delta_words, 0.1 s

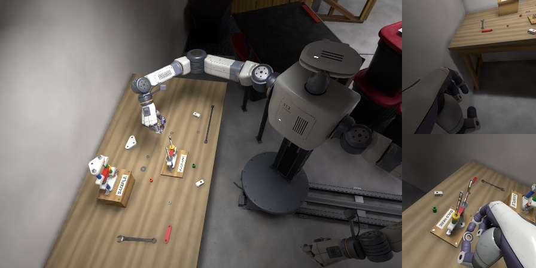R -222 991 702, 35 94 -2, -5 0 -100, 10, tips 18 26 107, 18 58 109, 7 44 67, -10 41 60, -21 40 54. L 355 1018 191, -14 94 32, 94 3 33, 16, tips 18 -26 107, 17 -68 108, 6 -44 74, -10 -40 66, -21 -39 59. Base. Camera 1157, -3 83 56, 100 4 0

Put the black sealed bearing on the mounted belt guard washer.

R right 9 up 27 near 44 ccw 8 close 4t500502499i500495497m500500500r500500500l500500500 L right 0 tipaway 0 close 1t500500500i501500500m500500499r500500500l500500500 B500500500
